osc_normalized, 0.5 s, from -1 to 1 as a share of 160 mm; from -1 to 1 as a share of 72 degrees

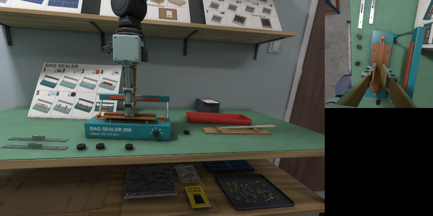R 581 -452 103, 0 0 -100, -13 -99 0, 20. Base. Camera 541 101 237, -14 -96 -23, -99 13 4

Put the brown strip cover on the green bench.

[0.444, 0.008, 0.204, 0.000, 0.000, 0.000, 0.88, 0.000, 0.000, 0.000]
